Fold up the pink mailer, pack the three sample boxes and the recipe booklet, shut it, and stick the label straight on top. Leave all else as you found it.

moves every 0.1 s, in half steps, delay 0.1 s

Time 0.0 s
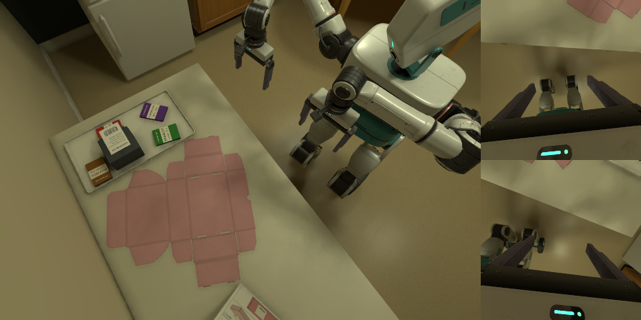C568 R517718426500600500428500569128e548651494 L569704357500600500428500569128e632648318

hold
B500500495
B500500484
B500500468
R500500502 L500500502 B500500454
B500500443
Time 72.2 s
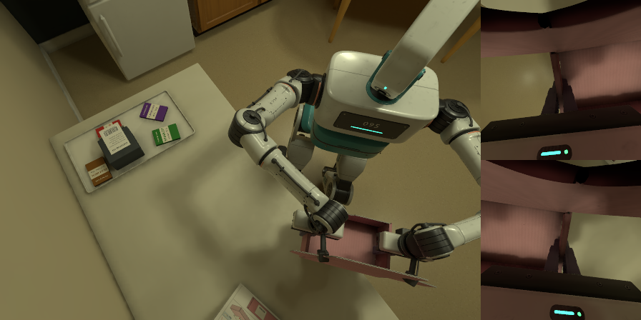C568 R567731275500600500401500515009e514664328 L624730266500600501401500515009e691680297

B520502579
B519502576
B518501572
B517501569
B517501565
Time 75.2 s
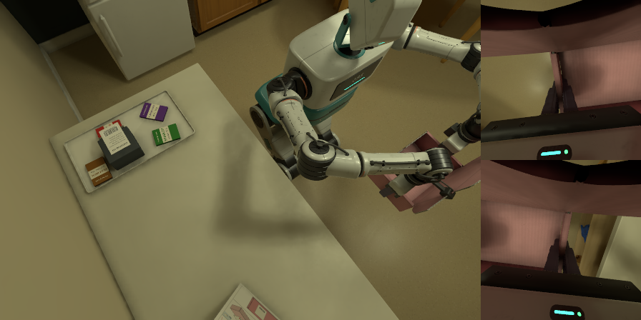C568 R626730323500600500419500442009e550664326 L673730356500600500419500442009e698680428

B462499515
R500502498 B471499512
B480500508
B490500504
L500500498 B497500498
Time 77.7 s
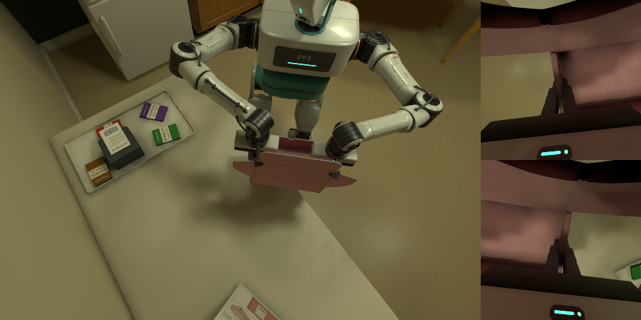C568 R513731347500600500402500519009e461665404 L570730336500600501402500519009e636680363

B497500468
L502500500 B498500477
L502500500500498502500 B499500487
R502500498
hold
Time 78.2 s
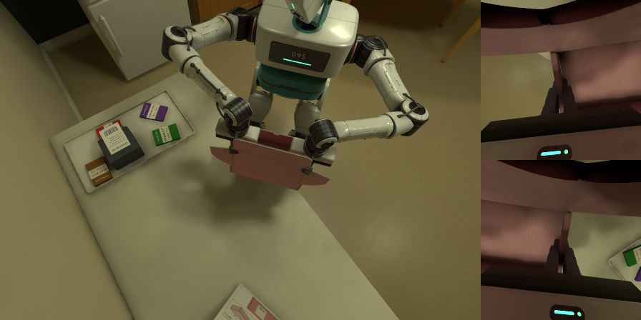C568 R503731353500600500404500528009e458664413 L559731337500600501404500527009e629680359

R502500500500500500500
hold
R500500500
hold
hold
R502528500 L502528500
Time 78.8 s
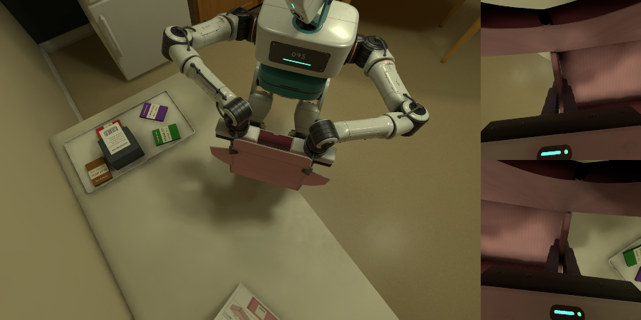C568 R504731353500600500404500528009e458665413 L559731337500600501404500527009e629680359

R504556500 L506558503
R506570499 L506570501
R506566499 L506566501498500500500
R506566501e501522490 L506564501
R506562501 L504562500
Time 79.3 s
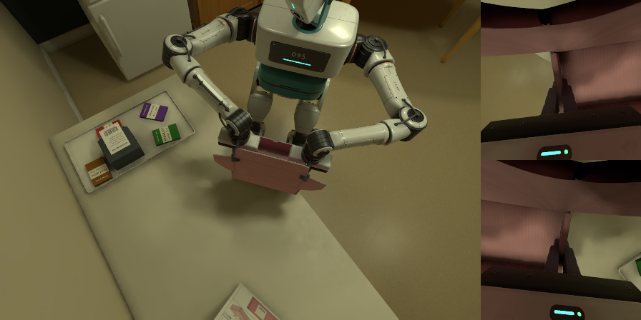C568 R505748353500600500404500527009e457672410 L560748337500600500404500527009e632689358

R504546502 L502546500
R502528502 L500526500
R500518500 L500516500
R500516500 L500516500
R500510500 L500510500
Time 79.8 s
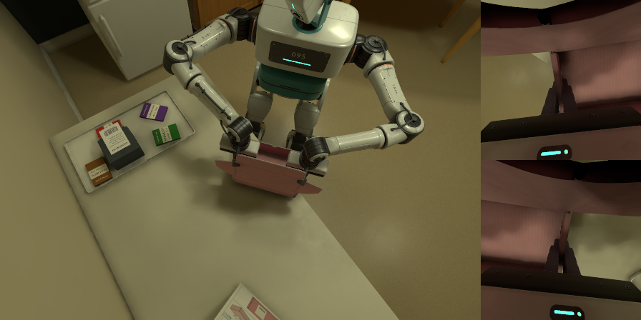C568 R505756353500600499404500527009e457675409 L561756337500600500404500527009e633693358

hold
hold
R500500500500500500500
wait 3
R500500500500500500521 L500504500502500498521
hold
hold
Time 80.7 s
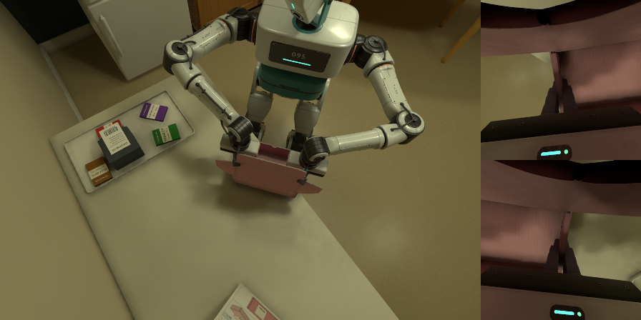C568 R506756353500600498404500527009e456675409 L561756337500600499404500527009e633693358

hold
hold
hold
R500484500502500500500 L500486502
R502444504504500500500 L499446506
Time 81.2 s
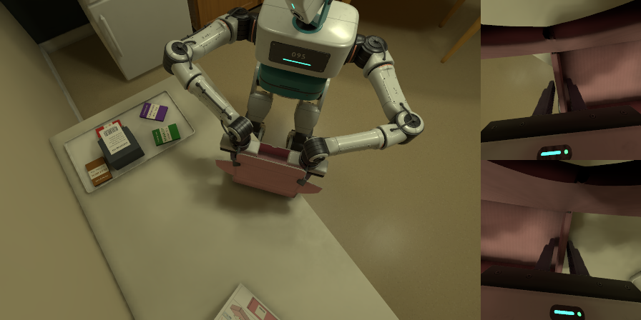C568 R505756353500600499404500527030e456675409 L561756338500600500404500527030e633692358

R501408506502500500504 L501410506500500500503
R501394508e504452517 L503398508
R494408519500504500526e497454524 L507404507502492502504
R478438548498516504500 L518418502507470509500
R456468571495530506540 L530430497513448514500
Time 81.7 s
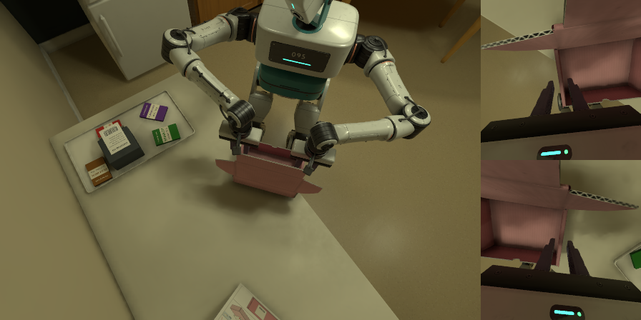C568 R505733357499600499405500530035e454664416 L562733339498600501402498522034e635681360

R434490581493538507538 L539442494516430520500
R419500575493540507500 L543448491517418524500
R407504556493538507500e449506581 L546450489517416524500
R397504537493534507500e457510576 L544450487517416524503
R386504525495534507500 L544450485519416524500
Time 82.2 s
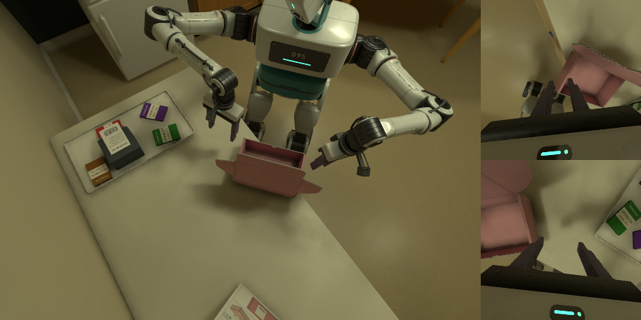C568 R484731375492599493420498561084e438664439 L573717337474596506415480451034e654681366

R381504519495534507500 L538456486516428520500
R377504516493534507500 L521476492509462511500
R377504518493534507500 L504494498504490502503
R377504518495534509500e482524554
R377502516495534509500e486522549 L500502500
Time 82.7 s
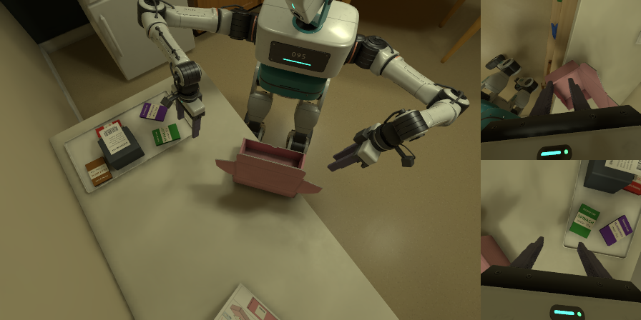C568 R451732380483598490444499583084e430673456 L579710335461592501445478420037e662681371

R377500518493532509500e489526543
R397502517495528507500e492520533
R445502508
hold
R500500498500500502500
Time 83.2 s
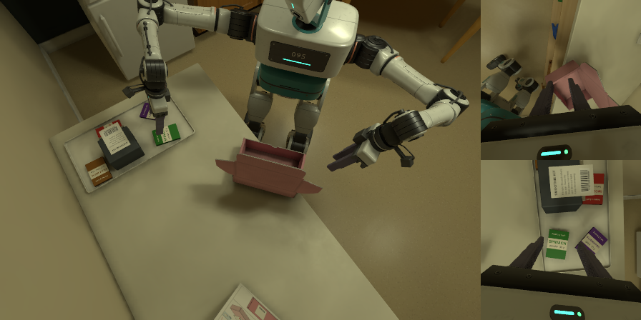C568 R427732384477597491464500593084e429677463 L580710335461592501445478420037e662681371

hold
R500514496
R499546490498500502500
R497576488
R497588492
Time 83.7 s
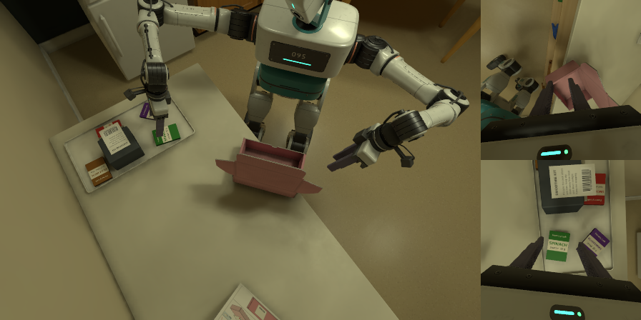C568 R427739382475596490464500593084e428680462 L580710335461592501444478420037e662681371

R498580498
R500558500
R500534500e500502498
R500516500
hold
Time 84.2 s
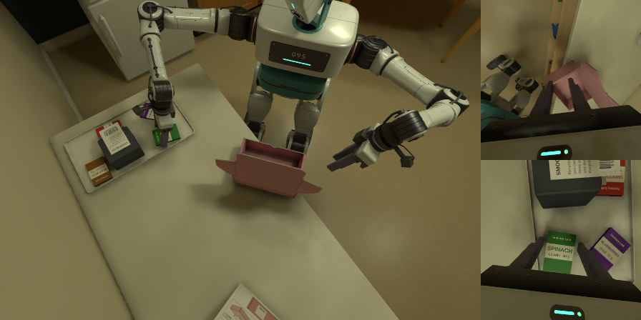C568 R427755381475596490464500593084e428682461 L580710335461592501444478420037e662681371

hold
R500498500500500500481
hold
hold
hold
hold
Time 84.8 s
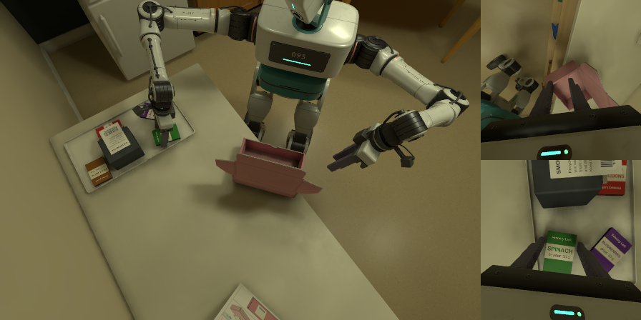C568 R427755382475596490464500593069e428682461 L580710335461592501444478420037e662681371

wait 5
R502500502
R502498502
R500498502
hold
hold
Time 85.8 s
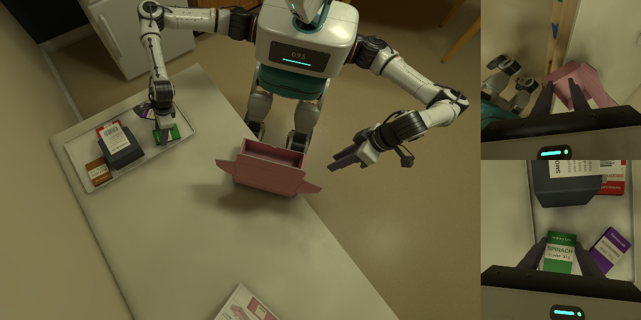C568 R427755382475596490464500593069e428683462 L580710335461592501444478420037e662681371

R500466500 L500490496528470503500e492490497
R502428500 L499480492556440506500
R504400500 L499476490564430507500
R508392497 L497476490566430507500
R532410486502492500500 L495474487566430507500
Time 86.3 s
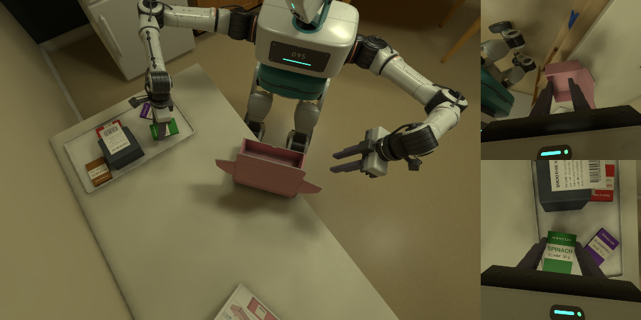C568 R427738382475596489464501593069e428678462 L579705333453586518484512402037e659680369

R563442473502484500500e514458465 L496474485564430507500
R593472460500476500500e517460454 L494474483564428507500
R612492452500470500500e521466442 L492476483566428507500
R621504449500468500500e526468432 L488478481565430509500
R621504447500468500500e532468427 L488480479566432507500
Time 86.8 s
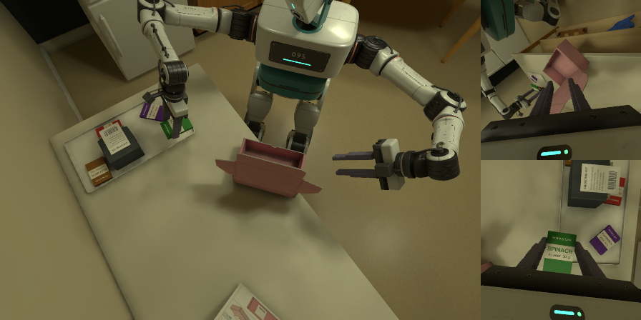C568 R450727372477596486446500584069e434668448 L577698329430566527539567438037e662683370

R623504448500470498500e537472426 L488480483574446500500
R623504448498470498500e543476424 L485482486585462498500
R621506447498468498500e549480425 L481486488591470498500
R621502447500468498500e557484424 L481486488591470498500
R622502450500468498500e563486425 L479486486591472498500
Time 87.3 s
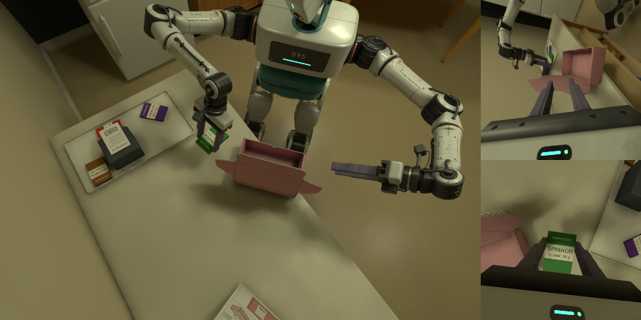C568 R484728359482596480424499564069e448661426 L573693324417542536551583521037e657685367

R622502450498468500500e569490427 L476486483591472498500
R623502448498468500500e572496432 L474488483591472496500
R621504449500468498500e578502434 L476486481593472498500
R616508451498468498500e577506442 L476488477593472498500
R604520455498470500500 L478490477585474498500
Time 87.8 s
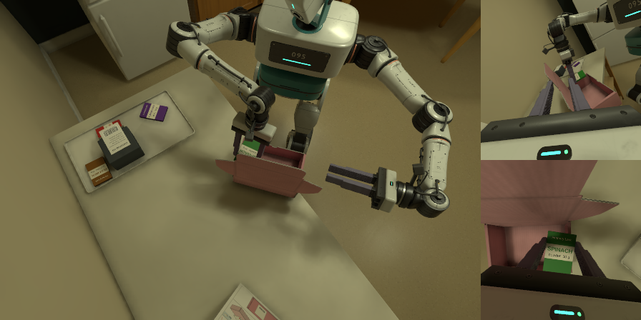C568 R518729345489597477408499539069e469660407 L567690319407510535536530588037e656692366

R570544470498482500500 L485494486553484498500
R534570482498492498500 L496500496518494500500
R509590491 L498500500
R502594498e500540484
R498574500e501526490
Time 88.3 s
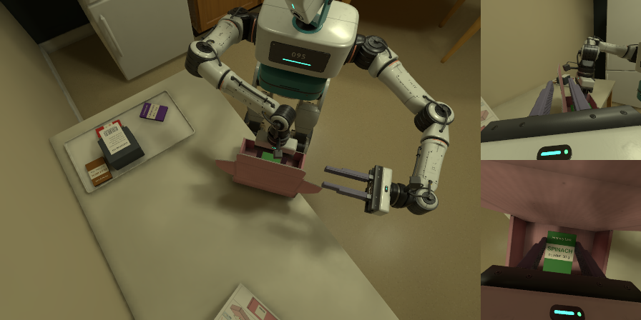C568 R531747339492596475404500527069e476670399 L564689317404500527527500596037e659693367

R498546500500500500513
R498520500
hold
R500500500
hold
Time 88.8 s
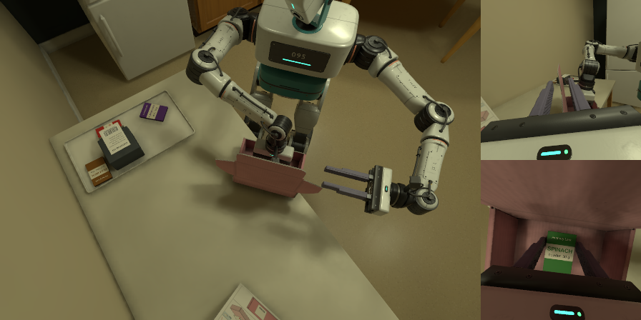C568 R531755339493596475404500527082e476672398 L564689317404500527527500596037e659693367

hold
hold
R500458500
R498414502
R493396505
R485402510500500500503e489452525
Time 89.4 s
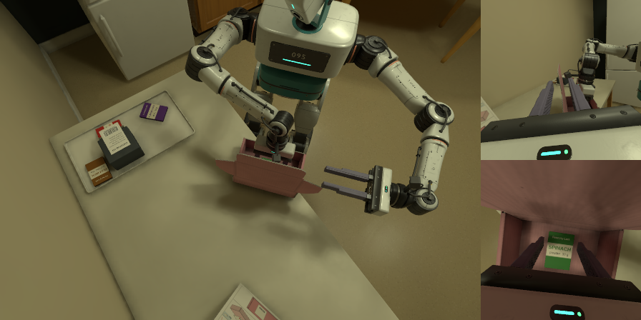C568 R531743339493596474404500527082e475666401 L564689317404500527527500596037e659693367

R459428526e466460536
R431460544500498500506e434478549
R409486556e415494561
R398498561502498500507e409504570
R396504565e411512578
